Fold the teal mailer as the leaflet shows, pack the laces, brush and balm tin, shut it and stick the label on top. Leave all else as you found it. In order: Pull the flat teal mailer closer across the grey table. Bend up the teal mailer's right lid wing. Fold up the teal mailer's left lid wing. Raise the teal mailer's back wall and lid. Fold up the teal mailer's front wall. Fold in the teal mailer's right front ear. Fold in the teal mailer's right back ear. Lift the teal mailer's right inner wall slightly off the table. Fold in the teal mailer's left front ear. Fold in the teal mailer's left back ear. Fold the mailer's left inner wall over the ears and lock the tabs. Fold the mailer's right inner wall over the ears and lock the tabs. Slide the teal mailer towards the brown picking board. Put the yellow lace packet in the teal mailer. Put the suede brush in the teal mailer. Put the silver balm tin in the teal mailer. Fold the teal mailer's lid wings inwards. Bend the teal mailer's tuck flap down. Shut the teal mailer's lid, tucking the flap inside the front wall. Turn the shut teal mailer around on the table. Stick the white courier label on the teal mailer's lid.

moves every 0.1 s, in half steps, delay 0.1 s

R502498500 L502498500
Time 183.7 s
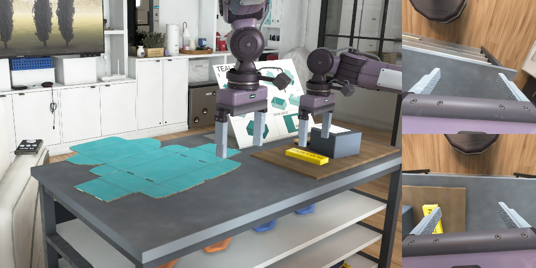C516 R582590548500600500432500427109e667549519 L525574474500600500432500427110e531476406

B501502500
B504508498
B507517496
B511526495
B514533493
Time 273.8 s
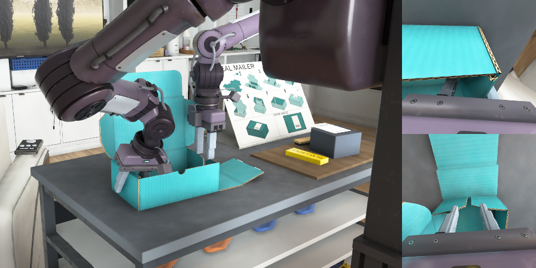C516 R507599539499600501557501418041e573496549 L460612510462588529419483444040e457532417

hold
hold
L506500501498500500476
hold
hold
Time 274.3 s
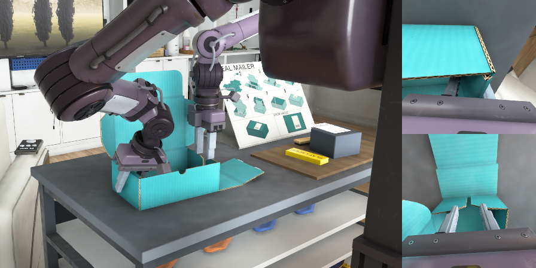C516 R507599539499600501557501418041e573496549 L459612509461588529419482444031e457531417

hold
R506508499
hold
hold
L497510495
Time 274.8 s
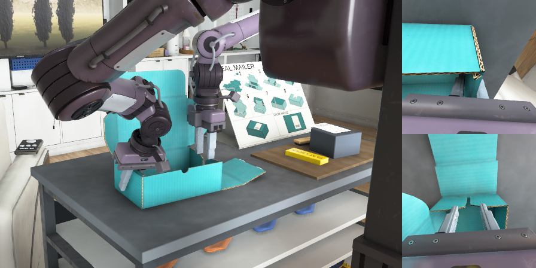C516 R507599539499600501557501418041e573496549 L459611510465588531418487445015e457531416

L490514490
L485520487
L485524487
L485526487
hold
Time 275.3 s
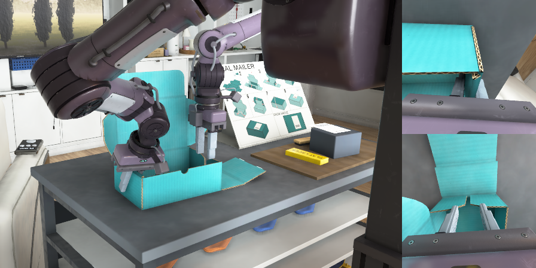C516 R508599540499600501556501417041e573496549 L459612510467588533417489445013e456530415

R504508497500500498500 L487528486
hold
hold
L485528487491498514510
L485528487491498514505
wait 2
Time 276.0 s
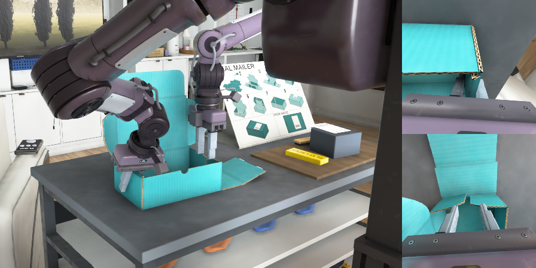C516 R508599540499600501556501417041e573496549 L459612510467588533417489445013e456530415

hold
hold
L491512494
R504506497
L491516494
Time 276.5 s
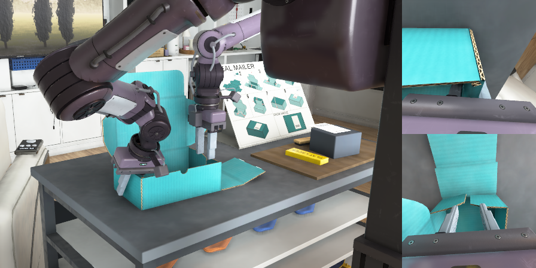C516 R508599540499600500556501417041e573496549 L459614509464589530417485446020e457531416

L491526494
L491530494
hold
L490528492
hold
